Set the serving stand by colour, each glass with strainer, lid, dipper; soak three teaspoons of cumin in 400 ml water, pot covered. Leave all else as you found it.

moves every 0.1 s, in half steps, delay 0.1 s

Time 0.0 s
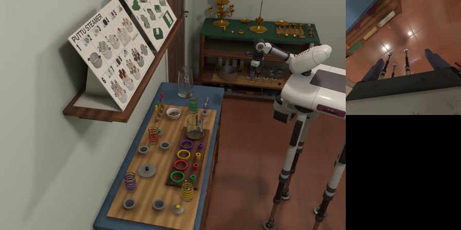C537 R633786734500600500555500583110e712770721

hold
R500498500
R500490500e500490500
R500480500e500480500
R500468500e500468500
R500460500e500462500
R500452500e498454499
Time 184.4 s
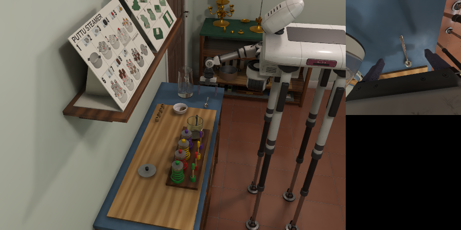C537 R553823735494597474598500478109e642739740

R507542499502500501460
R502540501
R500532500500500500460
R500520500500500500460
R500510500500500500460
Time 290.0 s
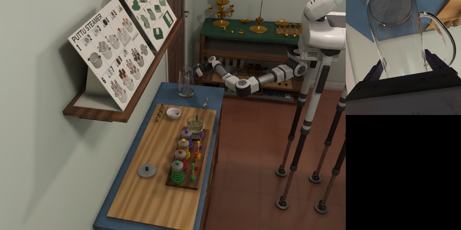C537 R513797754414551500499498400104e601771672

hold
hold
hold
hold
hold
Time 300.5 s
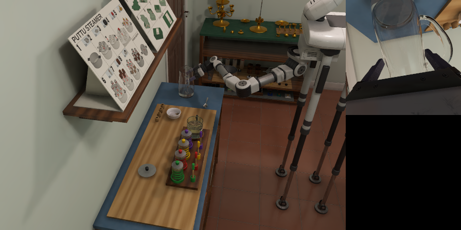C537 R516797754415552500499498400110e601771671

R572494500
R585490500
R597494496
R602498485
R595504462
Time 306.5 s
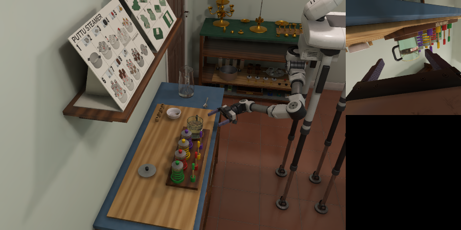C537 R554812647412514455546500411110e665771613

hold
hold
hold
hold
hold
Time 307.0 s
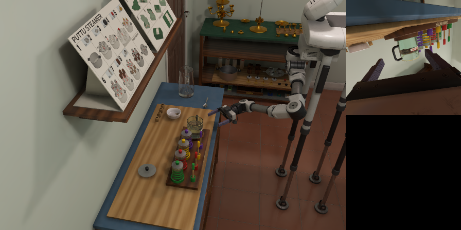C537 R554812647412514455546500411110e665771613

hold
hold
hold
hold
hold
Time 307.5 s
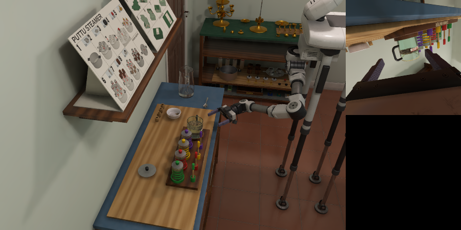C537 R554812647412514455546500411110e665771613

hold
hold
hold
R499496502502498501500
R501484513514488497500
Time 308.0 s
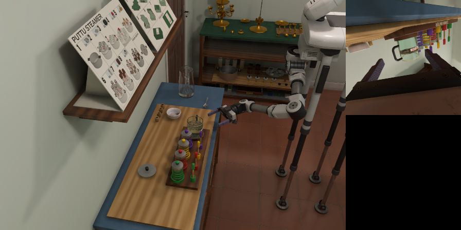C537 R554812647412514455546500411110e665771613

R502472531530474491500
R503464554550456485500
R507464570561446479500
R509474565554452480500
R508484547539466486500
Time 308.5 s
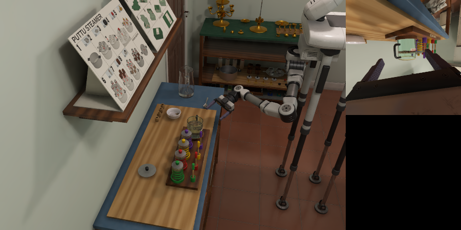C537 R555805659432543440572522434110e649784624

R504490532530474491500
R504490532527476492500
R503490534525478491500e450488526
R503490538531474489500e435412498
R505484550541464485500e422364495
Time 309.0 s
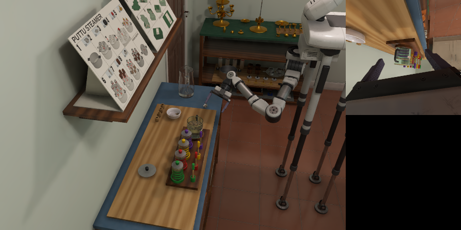C537 R556802667449563441586529457110e639788632

R508478567554452482500e423374513
R511476585563444479500e436412527
R512474599573438477500e451426527
R511470607576436474500e465434522
R508468612576436476500e476438516
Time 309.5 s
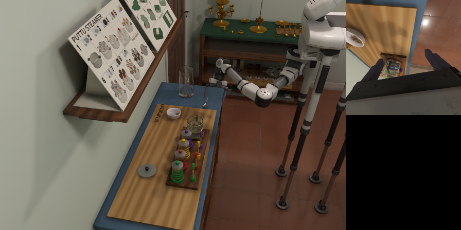C537 R558796689485594470596520517110e620757636

R504478597556452481500e484452513
R501490572530476491500e486456513
R500500541510494498500e489468510
R501504518e495484507
hold
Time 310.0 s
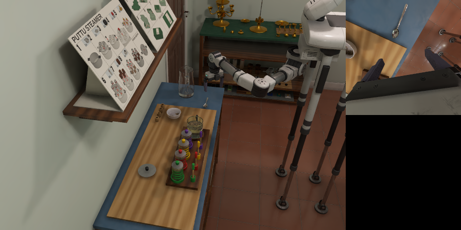C537 R559791707500600500589500546110e616748639

hold
hold
hold
hold
hold
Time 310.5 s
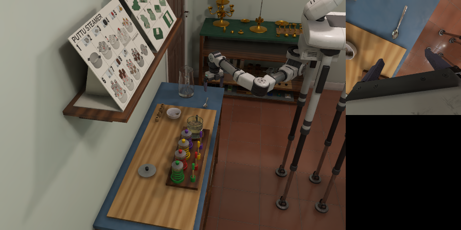C537 R559792708500600500589500546110e616748639

hold
hold
B501502500
B502504500
R499500497 B503507500
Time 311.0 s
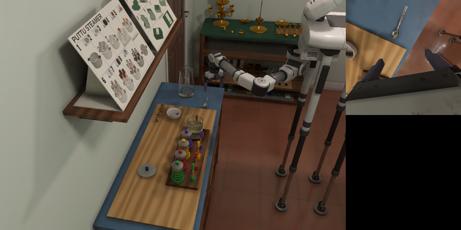C537 R559792707500600500589500546110e616748638

B504510500
B505513500
B507515500
B508518500
B509521500
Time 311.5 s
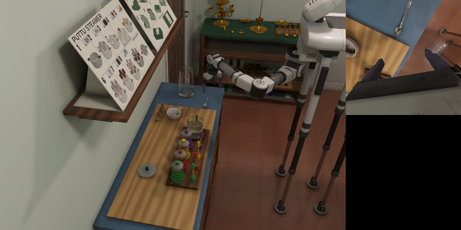C537 R556792702500600500589500546110e613748634

B510524500
B511526500
B512528500
B513531500
B514533500
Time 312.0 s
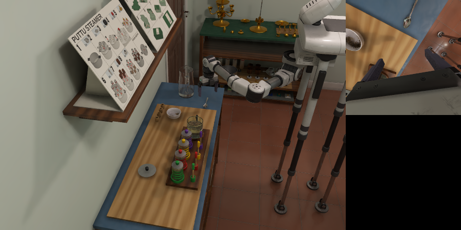C537 R548792692500600500589500546110e605748623

B514535500
B515537500
B516539499
B518541499
B518542500
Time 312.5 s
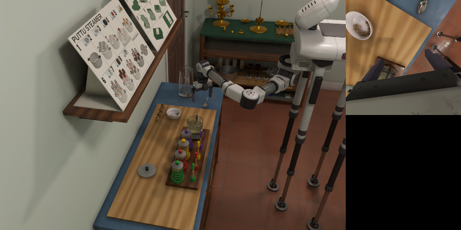C537 R536791674500600500589500546110e591748603

B518544500
B519545500
B520546500
B520547500
B520548500
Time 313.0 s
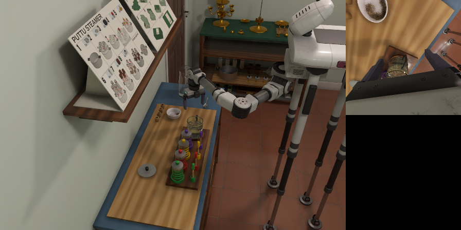C537 R523791656500600500589500546110e580748587

B520548500
R500500500 B520548500
B520549500
B521549500
B521549500
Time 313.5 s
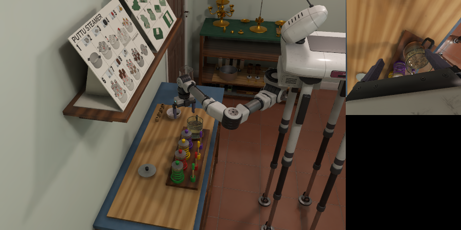C537 R507792634500600500589500546110e565748565

B521549499
B520548499
B520547500
B519546500
B519546500
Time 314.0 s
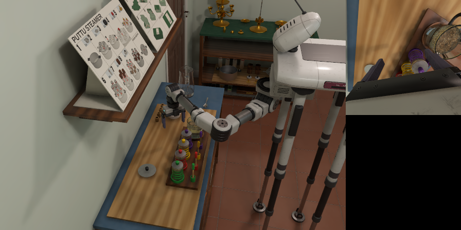C537 R492792612500600500589500546110e549748544

B519545500
B518543500
B517541500
B517540500
B516538500
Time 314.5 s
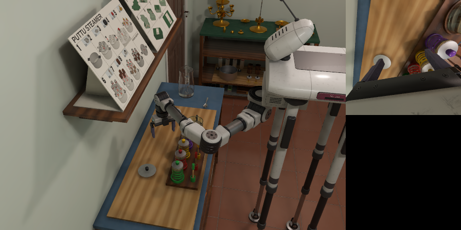C537 R477792591500600500589500546110e533748520

B515536500
B514534500
B514532500
B513530500
B512528500
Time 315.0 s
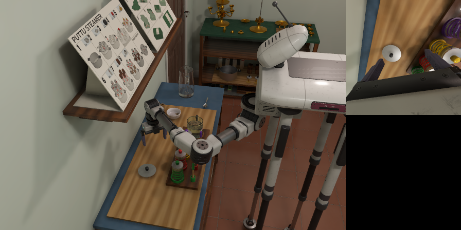C537 R466792575500600500589500546110e522748505

B510525499
B509522499
B508520500
B508517500
B506514500
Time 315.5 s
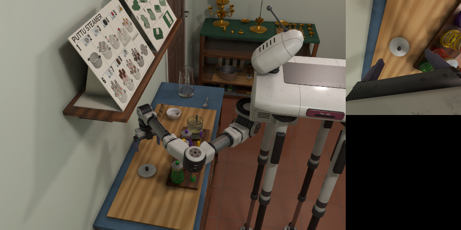C537 R458792565500600500589500546110e515748495

B505511500
B503509500
B502506500
hold
hold
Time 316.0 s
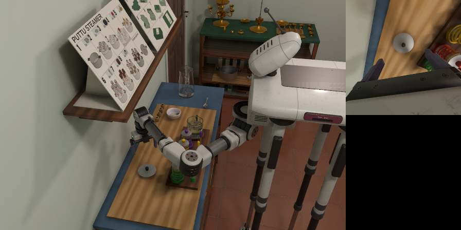C537 R455792560500600500589500546110e513748491

hold
hold
hold
hold
hold
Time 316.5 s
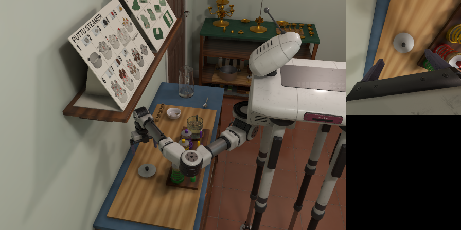C537 R455792560500600500589500546110e513748492

hold
hold
hold
hold
hold
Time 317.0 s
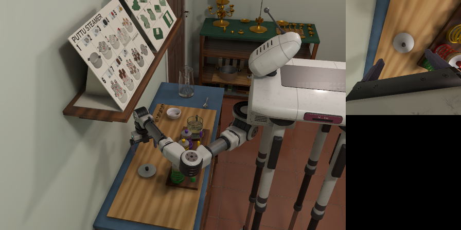C537 R455792560500600500589500546110e513748492

hold
hold
hold
hold
hold
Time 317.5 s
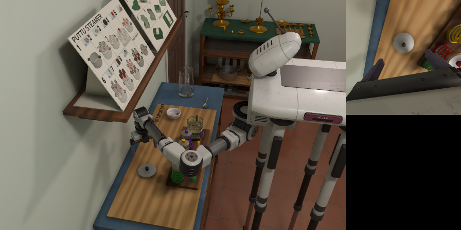C537 R455792560500600500589500546110e513748492

hold
hold
hold
hold
hold
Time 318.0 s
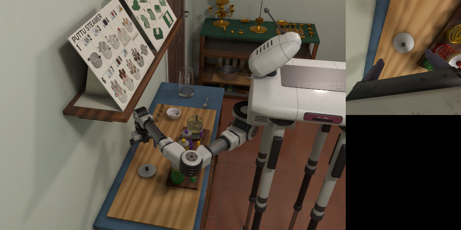C537 R455792560500600500589500546110e513748492

hold
hold
hold
hold
hold
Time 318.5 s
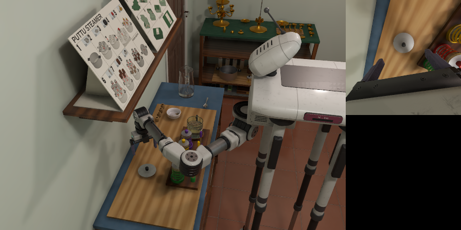C537 R455792560500600500589500546110e513748492

hold
hold
hold
hold
hold
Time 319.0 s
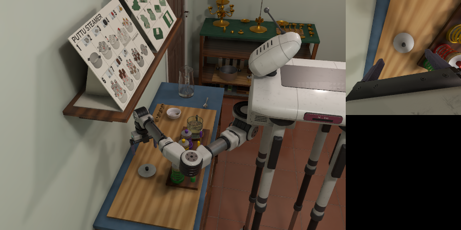C537 R455792560500600500589500546110e513748492

hold
hold
hold
hold
hold
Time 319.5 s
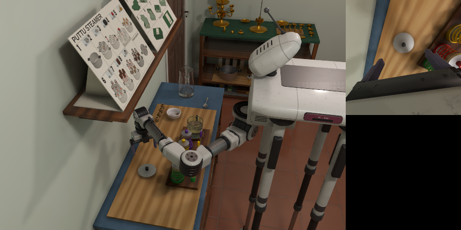C537 R455792560500600500589500546110e513748492

R501514498500500500460
R502532496500500500460
R502560494500500500460
R502580494
R502588496e509540493
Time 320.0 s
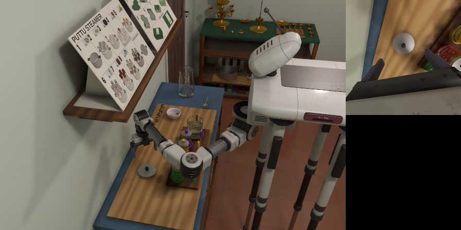C537 R456800560500600500589500546105e514754491

R501578498500500500460
R501556498500500500460
R501538498500500500471
R501522498
R500512500
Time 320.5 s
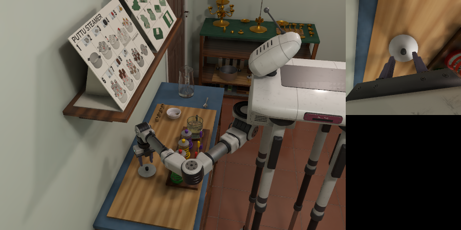C537 R456815559500600500589500546040e515760490

R500504500
hold
hold
R500514500
R500530500502500501500
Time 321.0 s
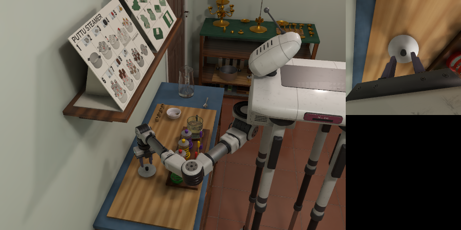C537 R456817559500600500589500546040e515761490

R500544500
R500544500
R502536501e502512501
R500526500
R500514500
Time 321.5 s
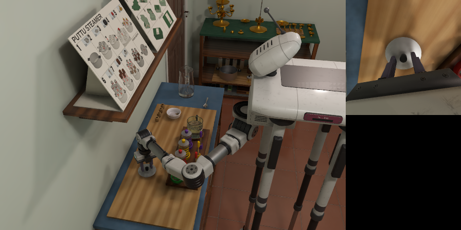C537 R456826559500600501589500546040e516766491

hold
hold
hold
hold
R500506500500500500472
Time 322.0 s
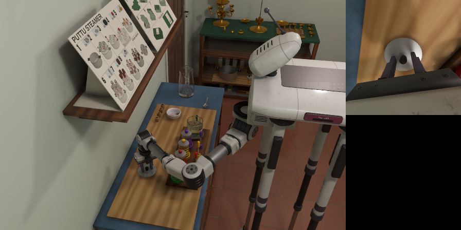C537 R456827559500600501589500546040e516766491

hold
hold
hold
hold
hold
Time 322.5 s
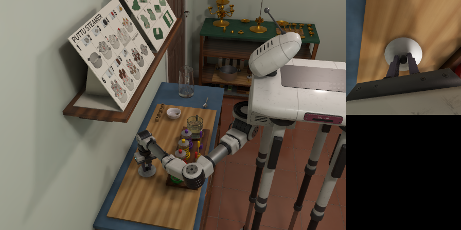C537 R456827559500600501589500546018e516766490

R501500503
R506478507500500500492
R514454519
R530432537
R546426555e481464514
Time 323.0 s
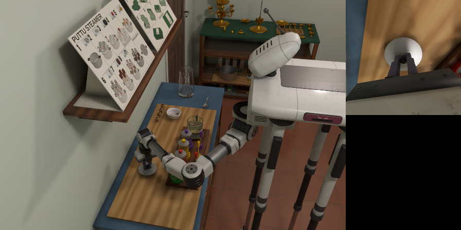C537 R458821561500600501589500546018e515763491

R554430567e476462520
R559436571
R560444574
R562446574
R563450577
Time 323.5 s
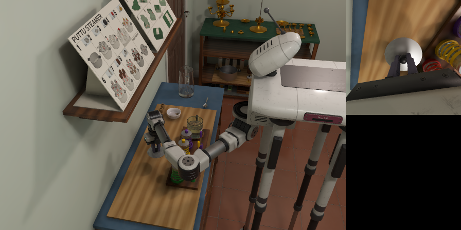C537 R470806577499600501589500546018e510757495

R563450577498500499500e463470550
R562450579e462466558
R563452577e463452560
R565454578e469432561
R563456577e472438566
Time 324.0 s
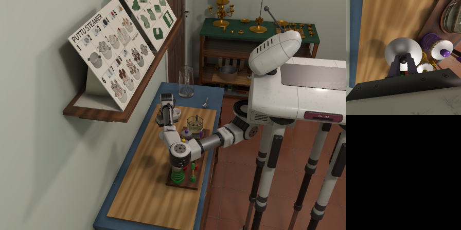C537 R487793597500600500589500546018e501749509

R564454580e472454575
R565460582e473468584
R567472583e475476587
R565490578e481484585
R554518567e485496574
